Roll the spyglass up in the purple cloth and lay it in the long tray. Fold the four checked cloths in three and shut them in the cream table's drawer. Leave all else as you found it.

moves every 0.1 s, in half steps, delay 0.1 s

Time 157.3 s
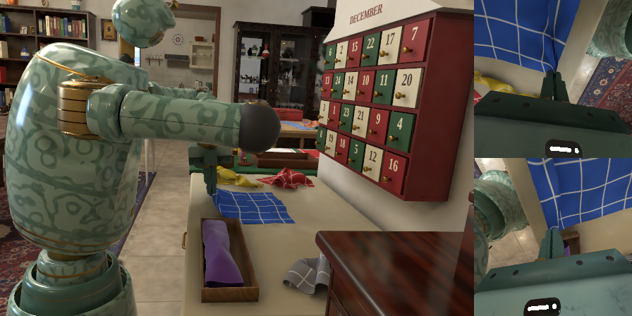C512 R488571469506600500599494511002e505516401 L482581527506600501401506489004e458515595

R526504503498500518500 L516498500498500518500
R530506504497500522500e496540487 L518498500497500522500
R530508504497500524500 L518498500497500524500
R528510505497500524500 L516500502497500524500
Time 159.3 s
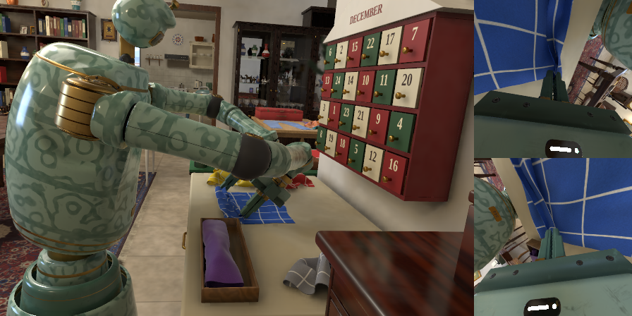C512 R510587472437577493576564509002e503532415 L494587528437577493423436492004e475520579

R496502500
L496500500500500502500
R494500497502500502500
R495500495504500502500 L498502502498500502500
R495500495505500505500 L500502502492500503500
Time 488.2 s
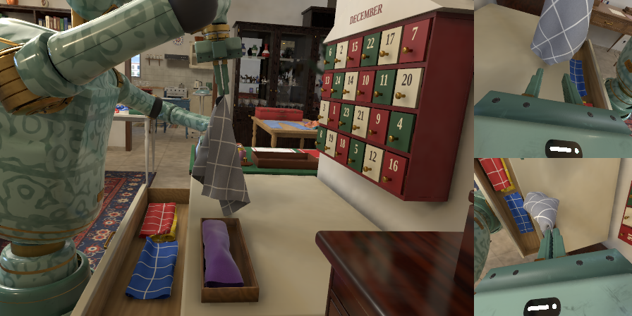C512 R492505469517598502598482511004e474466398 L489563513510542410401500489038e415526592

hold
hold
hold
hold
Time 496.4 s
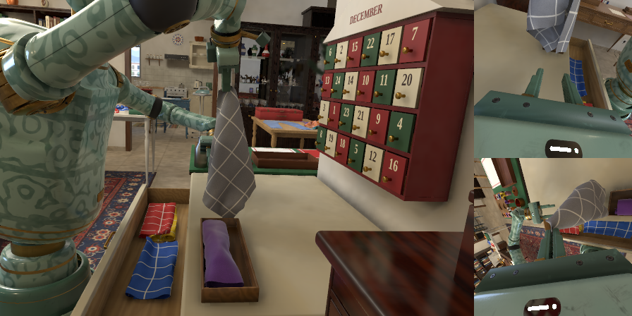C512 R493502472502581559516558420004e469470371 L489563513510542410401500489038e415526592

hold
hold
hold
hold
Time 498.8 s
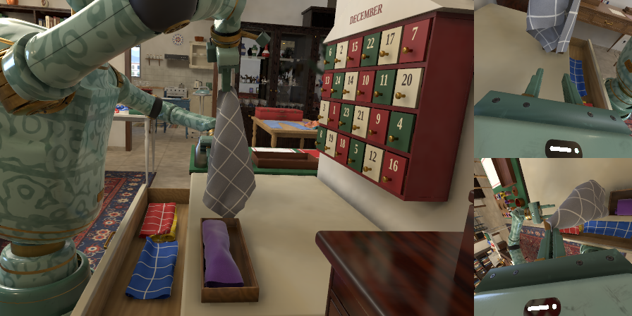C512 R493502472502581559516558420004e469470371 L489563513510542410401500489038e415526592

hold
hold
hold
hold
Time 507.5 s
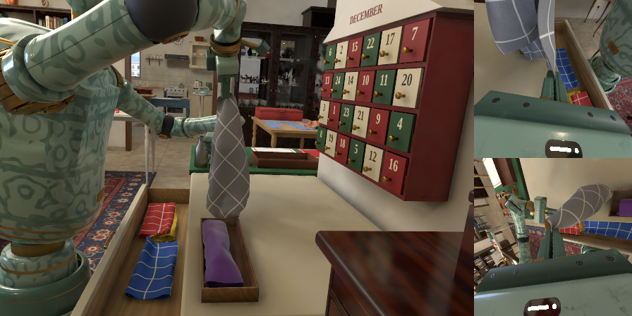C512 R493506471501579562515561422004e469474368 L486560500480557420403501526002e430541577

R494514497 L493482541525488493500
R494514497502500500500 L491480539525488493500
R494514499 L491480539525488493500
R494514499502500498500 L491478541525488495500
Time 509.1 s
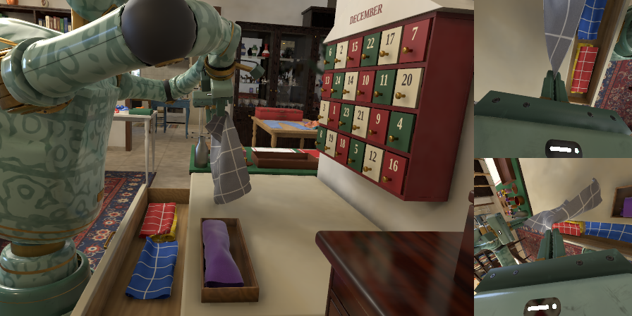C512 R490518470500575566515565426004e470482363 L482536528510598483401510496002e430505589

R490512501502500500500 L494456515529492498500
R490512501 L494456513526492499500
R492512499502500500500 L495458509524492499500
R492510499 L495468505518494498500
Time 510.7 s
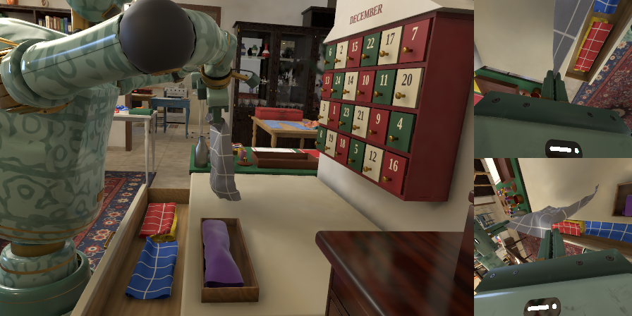C512 R489522470500574567515566427004e470484362 L482523532512599512401513490002e435488584

hold
hold
hold
hold
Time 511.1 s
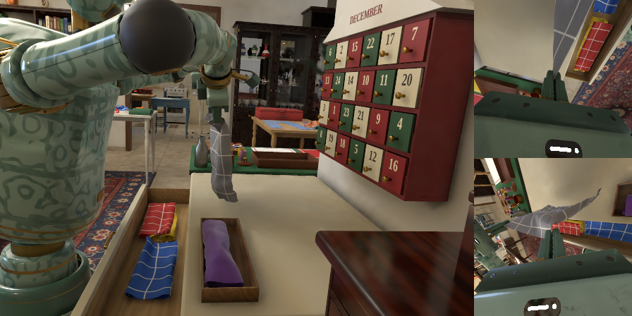C512 R489522470500574567515566427004e470484362 L482523532512599512401513490002e435488585

hold
hold
hold
hold
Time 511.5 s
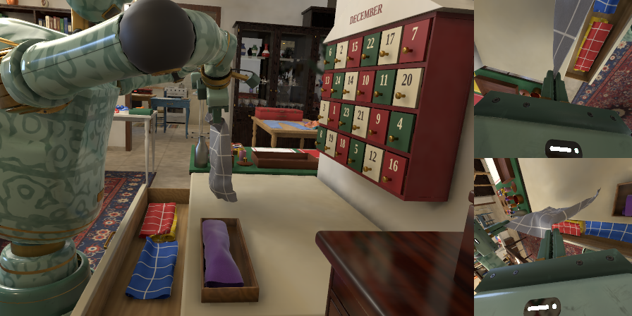C512 R489522470500574567515566427004e470484362 L482523532512599512401513490002e435488585

hold
hold
hold
hold
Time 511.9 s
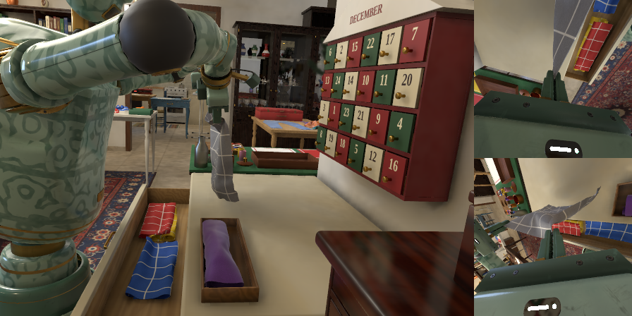C512 R489522470500574567515566427004e470484362 L482523532512599512401513490002e435488585

hold
hold
hold
hold
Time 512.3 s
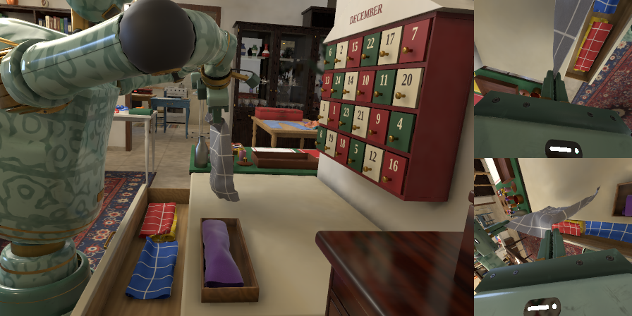C512 R489522470500574567515566427004e470484362 L482523532512599512401513490002e435488585

hold
hold
hold
hold
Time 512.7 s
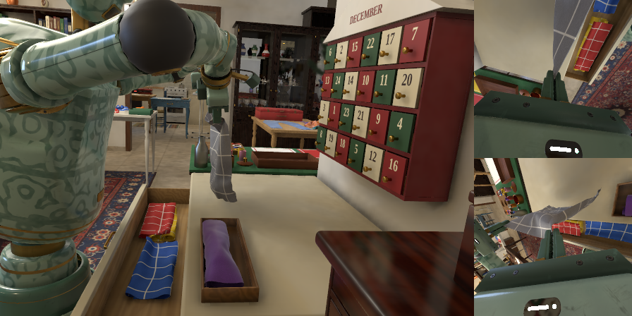C512 R489522470500574567515566427004e470484362 L482523532512599512401513490002e435488585

R494502499502502502500 L492500497
R488502498501506506500 L488500498
R482502498502512512500 L484500498
R476502499502516516500 L478500497502500500500e506500497
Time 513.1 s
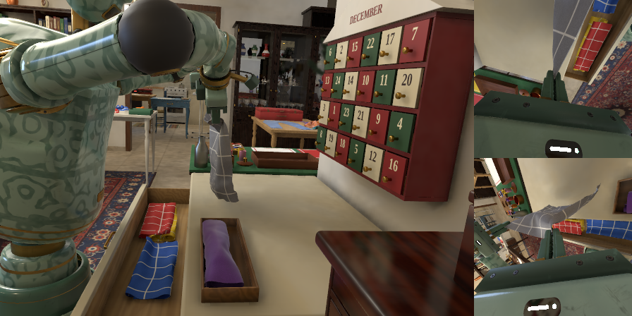C512 R487522470500573568509568427004e469484361 L480524532512599512401514490002e435488585

R472504498503520521500 L474502497e502494498
R472506496503520523500 L474500497502500500500
R470506496503520523500 L474502497502500500500
R470506496503520523500 L474504497
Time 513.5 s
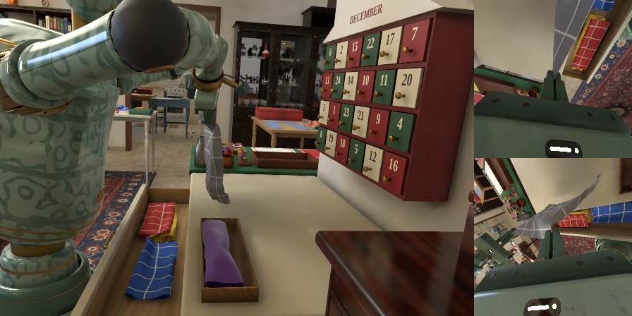C512 R482523469498572570487569429004e468484359 L476524531512598514401514491002e432485586

R472506496503520523500 L474502497502500500500
R472506498503520523500 L472502496
R472506498503520523500 L474504497502500500500
R472506498501518522500 L474504499
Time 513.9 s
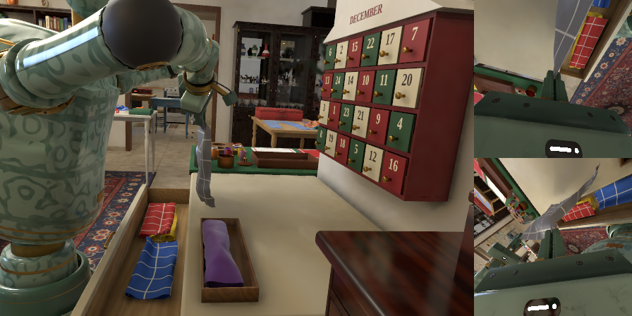C512 R477524469497569572466567434004e466483357 L471525531512598515401514491002e430485587

R472508496501518524500 L474504497502500500500
R470510496501518524500 L472506496502500502500
R470510496501518524500 L474506495502500502500
R472508498501518524500 L474506497
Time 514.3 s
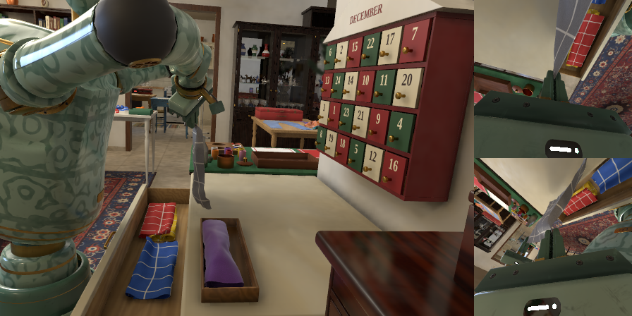C512 R472525468494568573448561440004e465483356 L466526531511598516401513491002e429484587

R472510498501518524500 L474508497502498500500
R472510498501518522500 L474508497502498500500
R472510498501518522500 L474508497502500502500
R472510498501516522500 L476508497502500502500
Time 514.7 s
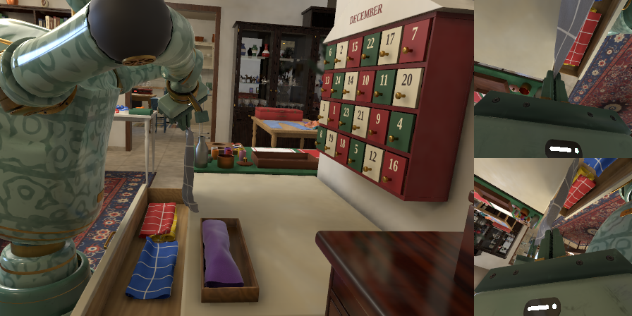C512 R467527468492566575429549449004e463482354 L461528530511598518401512491002e428483588

R478510499502512516500 L482506498
R484506500501508510500 L486502496
hold
R494502501500502502500
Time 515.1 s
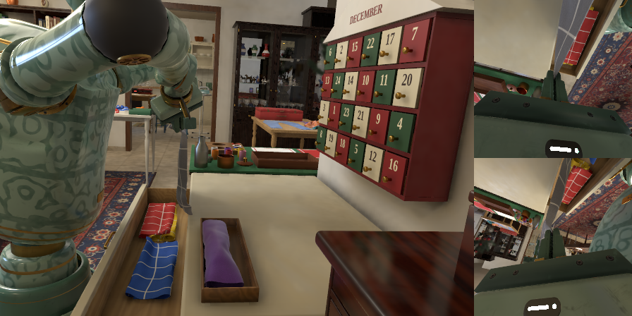C512 R464528467491564576422543454003e463482354 L459529530510598518401512491002e428483588

hold
hold
hold
hold
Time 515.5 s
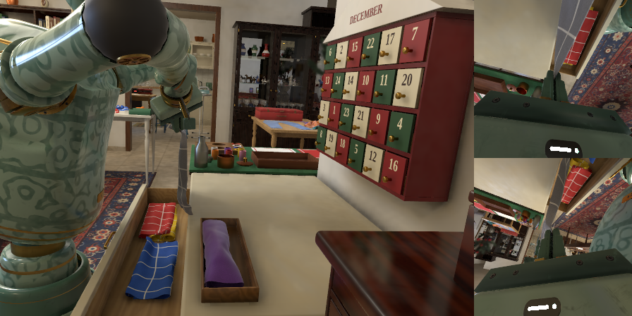C512 R464528467491564576422543455003e463482354 L459529530510598518401512491002e428483588

hold
hold
hold
hold
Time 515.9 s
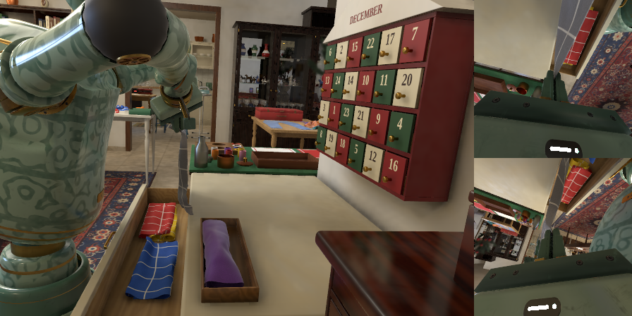C512 R464528467491564576422543455003e463482354 L459529530510598518401512491002e428483588

hold
hold
hold
hold
hold
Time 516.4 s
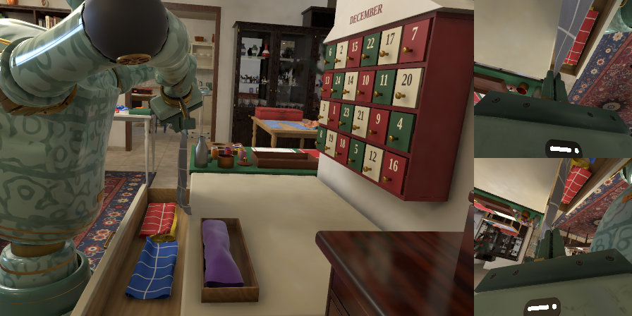C512 R464528467491564576422543455003e463482354 L459529530510598518401512491002e428483588

hold
hold
hold
hold
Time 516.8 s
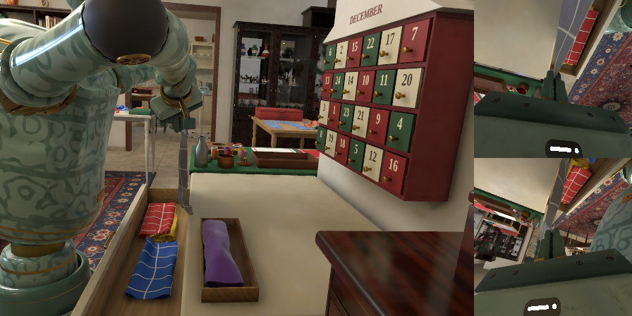C512 R464528467491564576422543455003e463482354 L459529530510598518401512491002e428483588

hold
R486502500500500502500 L494500497
R476504499499500504500 L490502497500500502500
R464506497499500510500 L484504498499500506500
R458508497498500514500e507508505 L482506498499498508500
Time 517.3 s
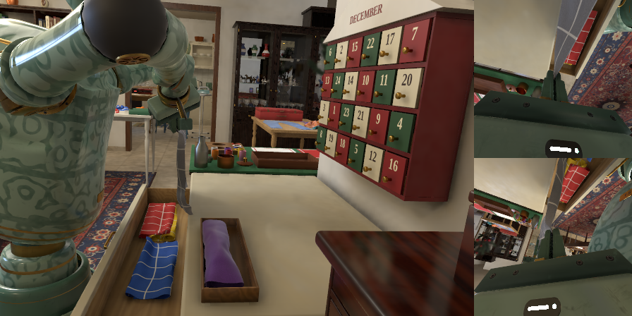C512 R461529467488564576420539454003e463482353 L457529530508598518401510491002e428483588

R466514500498500512500e511512509 L484514496499498506500
R480522501499500506500e515524510 L486522496499498506500
R490538503498500504500 L490532497
R494544503 L492536497498500504500
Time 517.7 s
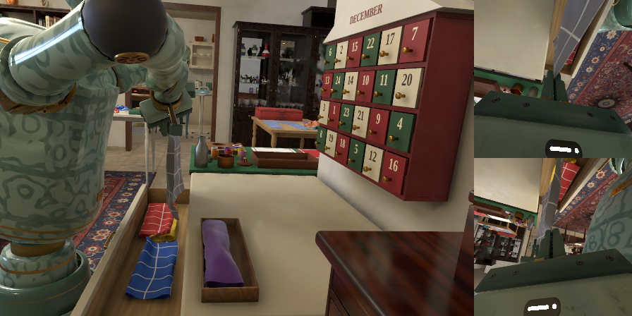C512 R457533467484564575418534454003e463482354 L455534529503598518401505489002e429485588

R494540503 L496532499498500504500
R502530502500500498500 L502526500
R522522505501500496500 L516518500498500500500
R542516505501502494500 L530514500496500499500
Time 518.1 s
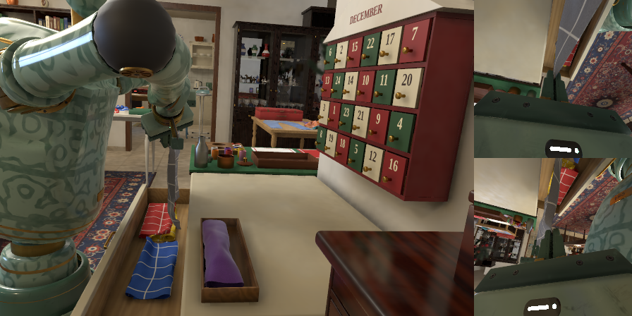C512 R459539467484564575418534454003e465486355 L457540530502599517401503489002e429490589

R551512509501502494500 L540510503494500499500
R553512509501500496500 L544510506
R553514509501500494500 L546512506496500499500
R552514507501500494500 L546514504496500501500e530536486
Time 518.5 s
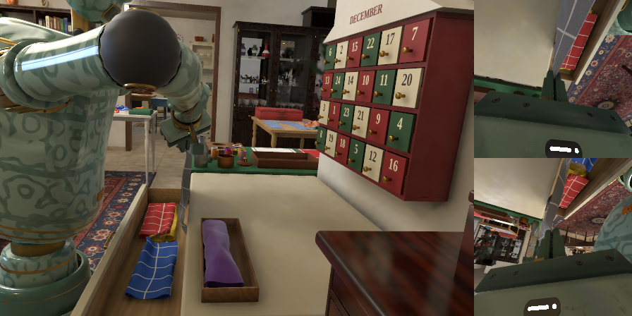C512 R471542468487564576419538454003e467491356 L466542531501599514401502489002e431494588

R552516507501498494500 L546514504496500501500
R551516509501498494500 L548516504496500501500
R549518508501498492500 L548518504496498501500
R548520506501498492500 L546520504
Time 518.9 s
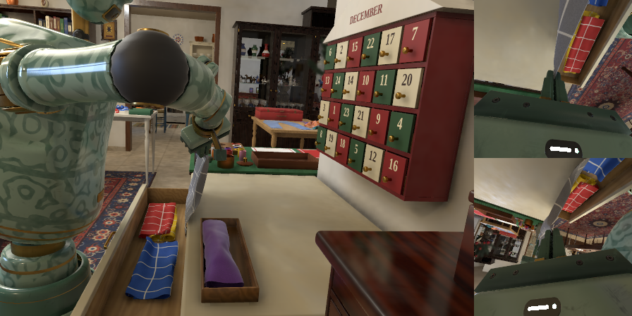C512 R483545470488564576422541453003e469496358 L477546532498599511401500489002e435499586

R546524506501498492500 L546522504496500499500
R546528506499498492500 L546524504496500501500
R545530508501498492500 L544528506496500501500
R543530508501498492500 L544530504
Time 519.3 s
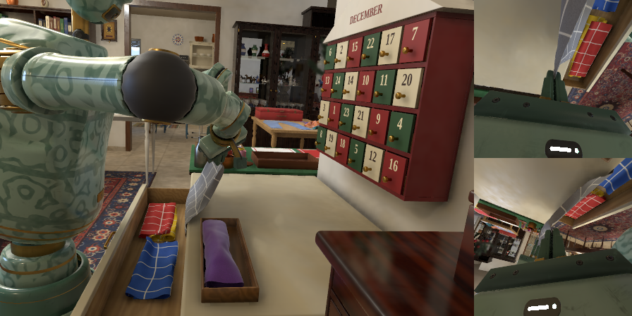C512 R494550471490564576425545451003e472501361 L487551533497600508401498489002e439503584

R542534505501496492500 L542532503496500501500
R540534505501496492500 L540532503
R538536505501498494500 L540534503
R536534505 L540536503498500500500
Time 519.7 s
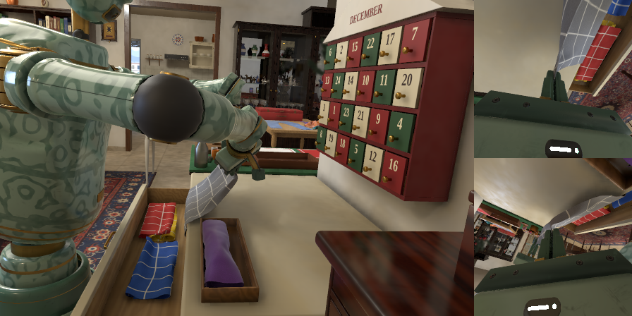C512 R503557472491564576429549450003e474508365 L496558534495600506401496489002e443508580

R536536505499500496500 L538536503
R534538504 L536538505
R532538504500498498500 L532536502498500498500
R528538504500498498500 L530536502
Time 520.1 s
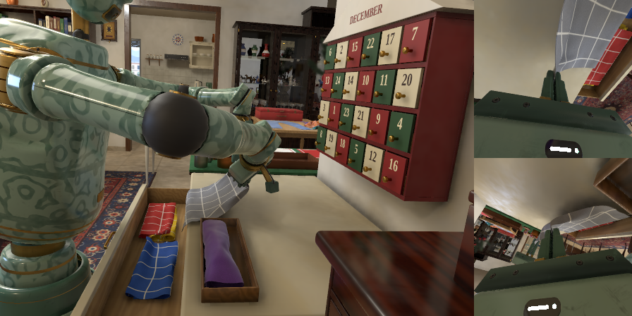C512 R510564473491565576430550449003e475512369 L504565535494600506401495489002e445512577

R522536503501498496500 L524534501498500498500
R518532502501498494500 L520532501499500496500
R514530502501498494500e507528539 L516526500499500494500
R510526501501498494500 L510524501499500492500e512536473
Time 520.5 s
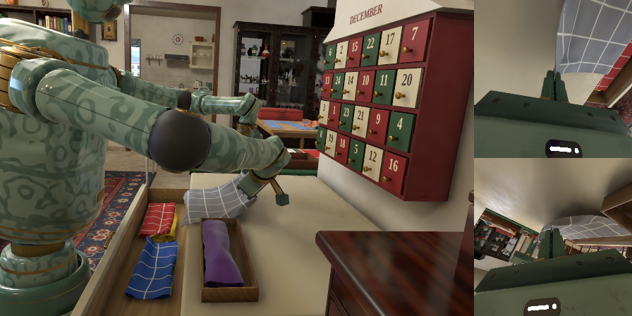C512 R516572473491564576433552448003e476519374 L510573536496600504401496489002e448518573

R506520501499498494500 L506518501499500494500e511532477
R500512500499498496500 L500512498499500496500e513522479
L500504498
hold
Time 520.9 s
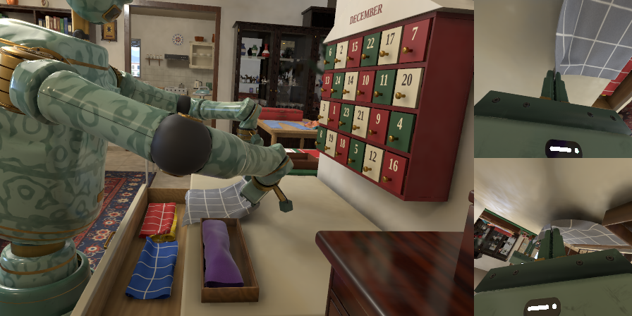C512 R518575474491564576435554447003e476521375 L511576536499600503401499489002e447522573

R496500499
hold
hold
hold
R494500499498500500500 L492498499499500496500
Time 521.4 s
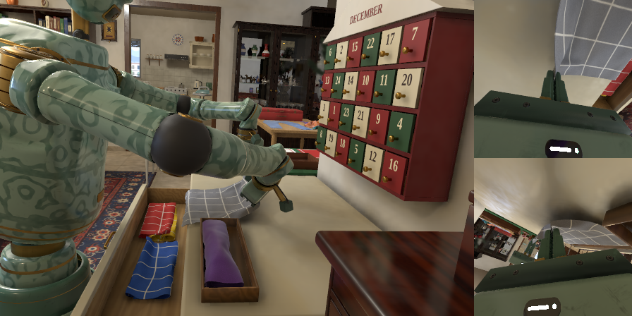C512 R518575474491564576435554447003e476521375 L511576536499600503401499489002e447522573

R492500499496502501500 L488500498499500492500
R486500498492504503500 L480500497498500486500
R482500498488504502500 L474500495498500482500
R478500497486502496500 L469500494499500480500
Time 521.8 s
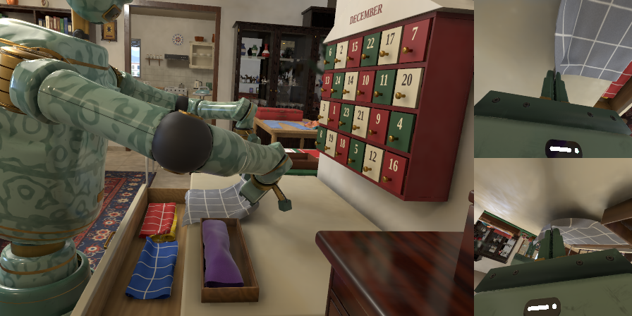C512 R517575473491566574433552446003e477519375 L509576535505600502401505489002e444523576

R478500497485498490500 L468502496499498478500
R478502497484494486500 L468504496501500478500
R478502497484490482500 L470506496501500480500
R476504497484486480500 L474506497502500484500
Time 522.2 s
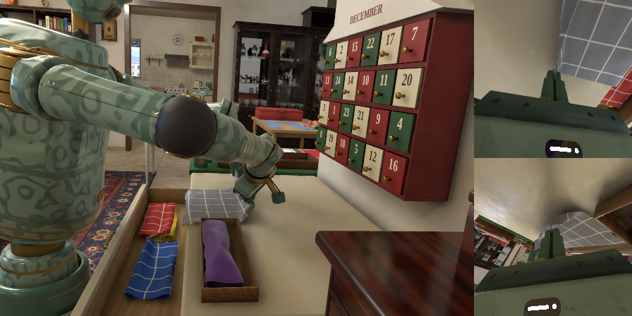C512 R513575473495575566438549439003e478511376 L503576534522597502403522489002e433525583

R476506497487482478500 L478506497502500486500
R478506497489482478500 L480506497502500486500
R478508497491482479500 L480506495502500486500
R476508497489482478500 L480506495502500488500
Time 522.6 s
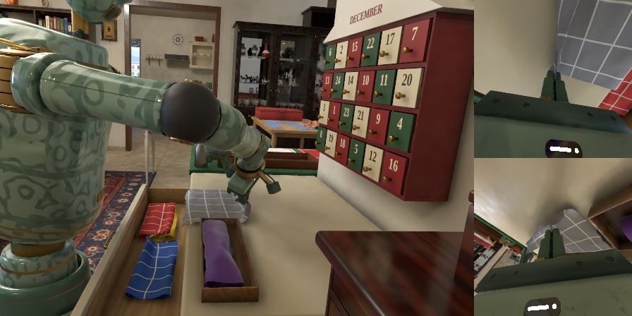C512 R509576473499581558454552428004e479508377 L499578534533594504406533489002e428527586

R474510497489482478500 L478508497502500488500
R474510497489480478500 L478510499502500488500
R474512497488480480500 L476512497502500486500
R474514497488480480500 L476514497502500486500
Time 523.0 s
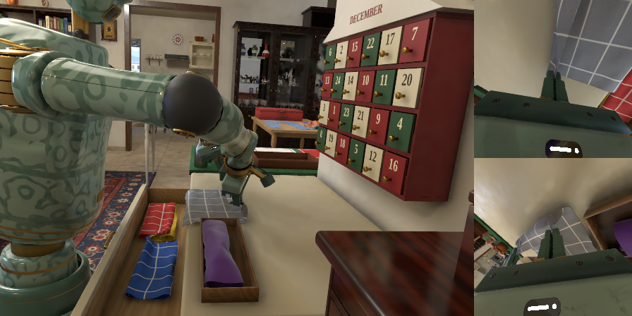C512 R504578472504585552473551419004e479505378 L495579534541591504409541490002e423528588

R474516497488480480500 L476514495502500488500
R474516497488480480500 L476514495502500488500
R474516497488480480500e507502527 L476516497502500488500
R474516497486480482500 L476516497502500488500
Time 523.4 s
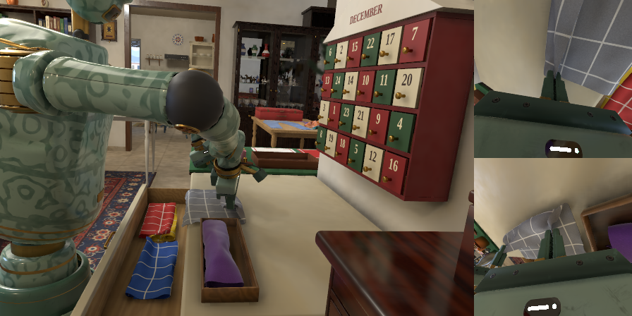C512 R500581472509588546492547412004e480504381 L490582533549587505414549490002e418530590

R474516497486480484500 L478516497502500488500
R474518497486480484500 L480518497502500488500
R478516497488480486500 L480518495501500490500
R480512497489484489500 L484514496501500492500
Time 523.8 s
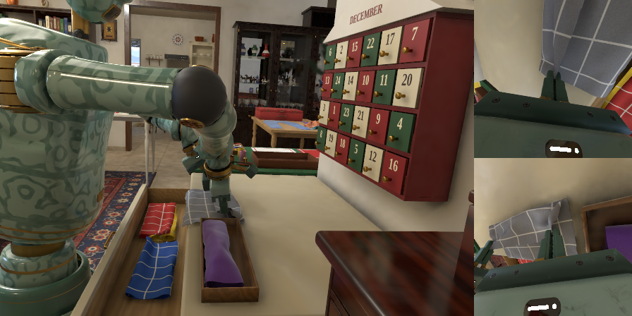C512 R496585471514591539511538408004e481503385 L487585533556583506418556491002e414533590

R486508496493490493500 L488510498
R490506499 L492506499500500498500
R494504499
hold
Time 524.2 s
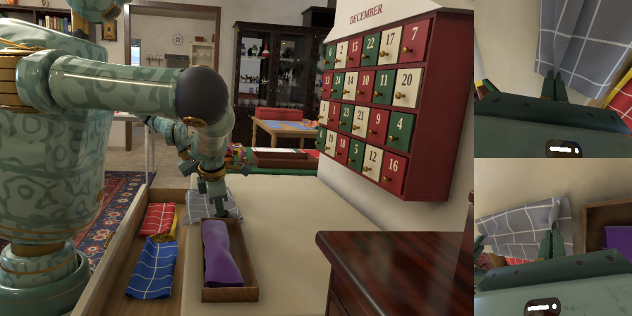C512 R494586471515592536518534408004e481503386 L485587532558581506419559491002e413533590

hold
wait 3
R494502497
hold
hold
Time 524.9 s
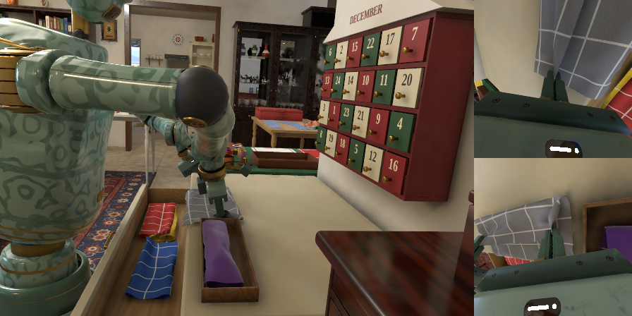C512 R494586471515592536518534407004e481503386 L485587532558581506419559491002e413533590

hold
R494502499500500498510 L496500499500500500512
hold
hold
L498502500
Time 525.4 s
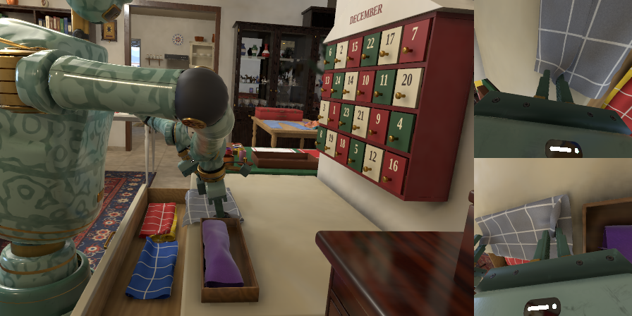C512 R494586471516592537518534408014e481503385 L485587532558581506419558491014e413533590

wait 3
R494502497498500500500 L494502497
R495504495496500499500 L490504497
R495504491492502499500 L484504498499500504500
R496502485488502498500 L478504499499500506500
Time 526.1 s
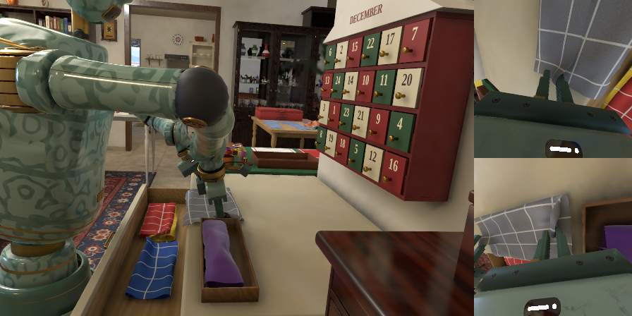C512 R494587470516592535518532407014e481503386 L484587532558581506419558491014e412533590

R496498481484504500500 L474502497499500510500
R496496481482504502500 L472500496498500516500
R498490486481498504500 L478496497498500518500
R495488491483490504500 L484494498500500518500
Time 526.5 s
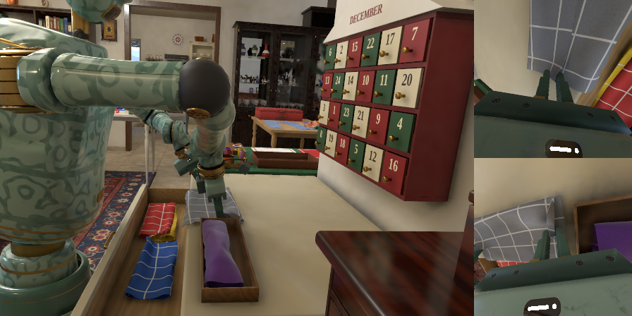C512 R494586467516595526516523404014e482499389 L480587532552585505415552490014e412532591

R497486496488482502500 L490490497500500514500
R498486498490476501500 L496488498498500512500
R500486500492472501500 L502488500498500512500
R500486500492472501500 L504486501498500512500
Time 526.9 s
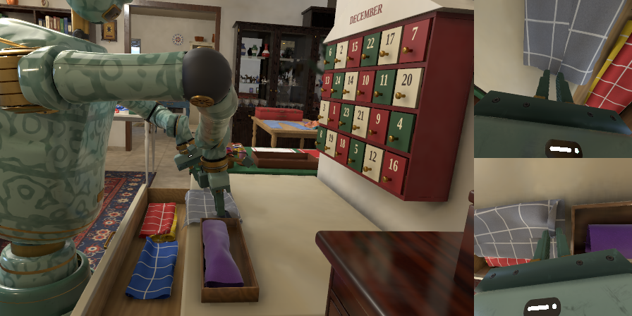C512 R494583466511598518529514405014e482494392 L478585532541591504410542490014e416530591

R502486500492472503500 L504486501499500510500
R502486502492472503500 L506486501499500510500
R504488502494472501500 L506488501499500510500
R504490501494472501500 L506488501501500510500
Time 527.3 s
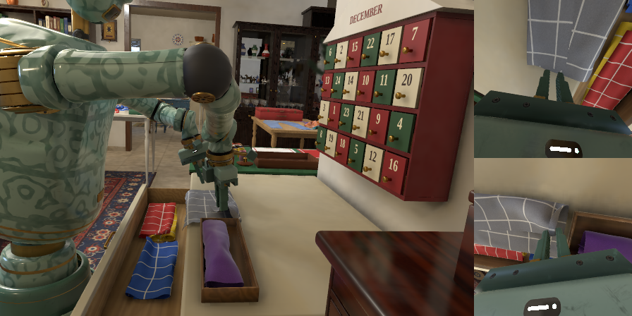C512 R495580467506599514548509413014e482493393 L480582532534594503407534489014e419528590

R504492501494472501500 L508490501501500510500
R504494502492472501500 L508492499499500510500
R506496501492472501500 L508494501499500510500
R504498502494472501500 L508496501499500510500
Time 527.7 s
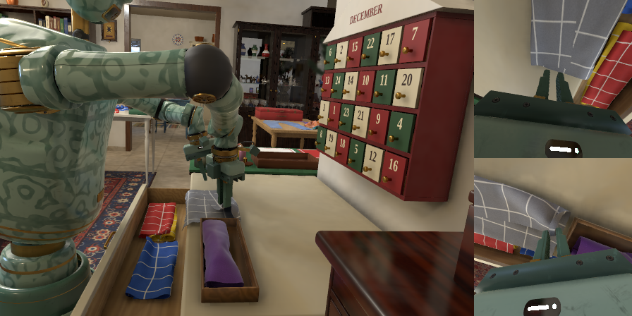C512 R497578467503599510565506424014e482494395 L482580532527596503404527489014e422526589

R504500502496472499500 L508500499499500510500
R504502502496472499500 L508500499499500508500
R506500501496472499500 L508502501499500508500
R506500503498472498500 L508502501499500508500
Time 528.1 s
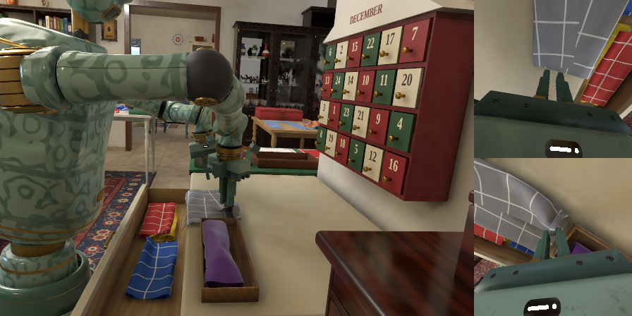C512 R499578467500600507579504439014e482496397 L485579532520598502403521489014e426526588

R506500503498472498500 L510500501499500506500
R504502502496472499500 L510500499499500506500
R504502502496470499500 L510502501499500508500
R505502505496470498500 L510502501499500508500
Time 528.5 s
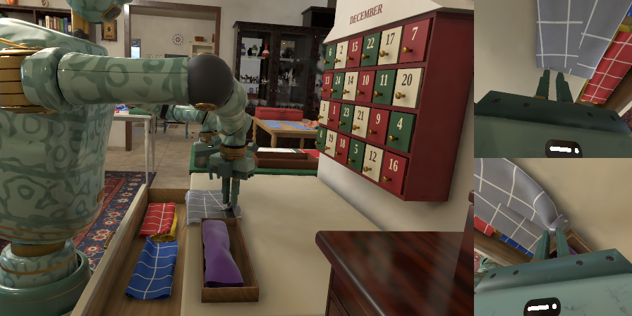C512 R500578468499600505590503457014e483498398 L487579532515599501402515489014e428526586

R506502503498472498500 L512500502499500508500
R506502503498472500500 L512500500499500506500
R508504503496472499500 L512502500499500506500
R507504505496470498500 L514502502499500508500
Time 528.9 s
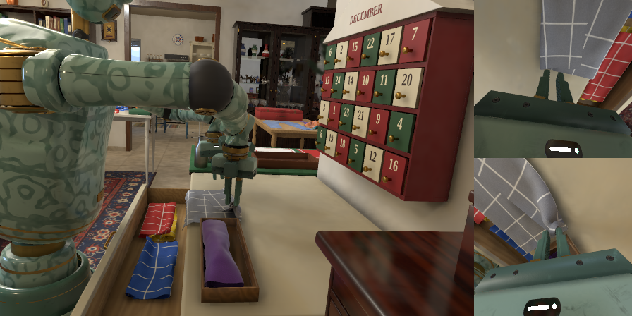C512 R503578469499600503597502477014e483500400 L490580533509600500401509489014e432526584

R505504505498470498500 L514502502499500508500
R505504505498472498500 L514502500499500508500
R505504505496474499500 L514502500501500506500
R505504505496474499500 L512500502501500506500
